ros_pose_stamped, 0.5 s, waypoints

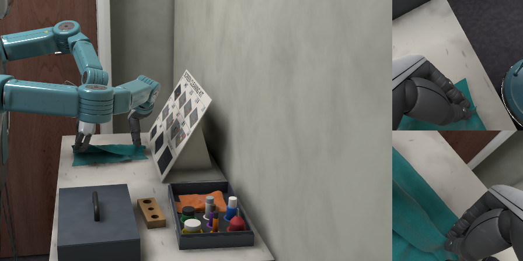R 565 -65 42, 0 -11 -99, 4 99 -11, 0, tips 14 39 124, 18 50 125, 5 48 125. L 372 -62 49, -25 37 -89, 4 93 37, 0, tips 14 -40 125, 20 -51 126, 5 -51 125. Base. Camera 149 -1684 665, 34 88 -33, 94 -35 3
right_pose: {position: {x: 0.5645, y: -0.0650, z: 0.0424}, orientation: {x: -0.020, y: -0.998, z: 0.056, w: 0.000}}
right_gripper: {position: 0.0000}
right_thumb: {thumb_x: 0.0139, thumb_y: 0.0387, thumb_z: 0.1237}
right_index: {index_x: 0.0179, index_y: 0.0505, index_z: 0.1254}
right_middle: {middle_x: 0.0045, middle_y: 0.0482, middle_z: 0.1248}
left_pose: {position: {x: 0.3723, y: -0.0624, z: 0.0493}, orientation: {x: 0.007, y: -0.973, z: -0.191, w: 0.128}}
left_gripper: {position: 0.0000}
left_thumb: {thumb_x: 0.0144, thumb_y: -0.0397, thumb_z: 0.1253}
left_index: {index_x: 0.0196, index_y: -0.0508, index_z: 0.1257}
left_middle: {middle_x: 0.0049, middle_y: -0.0513, middle_z: 0.1253}
base: {forward: 0.0000, left: 0.0000, turn_left: 0.000}

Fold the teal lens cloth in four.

right_pose: {position: {x: 0.5627, y: -0.0803, z: 0.0231}, orientation: {x: -0.014, y: -0.998, z: 0.058, w: 0.003}}
right_thumb: {thumb_x: 0.0172, thumb_y: 0.0553, thumb_z: 0.1174}
right_index: {index_x: 0.0194, index_y: 0.0361, index_z: 0.1193}
right_middle: {middle_x: 0.0042, middle_y: 0.0442, middle_z: 0.1223}
left_pose: {position: {x: 0.3681, y: -0.0899, z: 0.0231}, orientation: {x: 0.017, y: -0.969, z: -0.214, w: 0.124}}
left_thumb: {thumb_x: 0.0174, thumb_y: -0.0623, thumb_z: 0.1164}
left_index: {index_x: 0.0194, index_y: -0.0366, index_z: 0.1199}
left_middle: {middle_x: 0.0050, middle_y: -0.0446, middle_z: 0.1217}
